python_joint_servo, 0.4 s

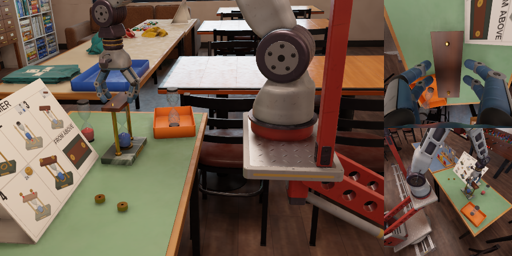R joints 16 28 113 0 39 -13, 739 -141 977, 0 0 -100, 100 -6 0, 64, tips 18 -40 147, 18 40 146, -18 40 146, -18 -40 146. Torso joints 459. Base. Camera 369 939 1337, 12 -91 -39, -99 -12 -3
arm.servo_j([0.284, 0.485, 1.978, -0.003, 0.678, -0.220])
arm.gripper.move(0.064)
arm.move_thumb(0.018, -0.040, 0.147)
arm.move_index(0.018, 0.040, 0.146)
arm.move_middle(-0.018, 0.040, 0.146)
arm.move_ring(-0.018, -0.040, 0.146)
torso.move(0.459)
base.move(0.000, 0.000, 0.000)

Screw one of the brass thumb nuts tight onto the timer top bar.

arm.servo_j([0.196, 0.390, 1.984, 0.002, 0.769, -0.462])
arm.gripper.move(0.067)
arm.move_thumb(0.018, -0.041, 0.147)
arm.move_index(0.018, 0.041, 0.146)
arm.move_middle(-0.018, 0.041, 0.146)
arm.move_ring(-0.018, -0.041, 0.146)
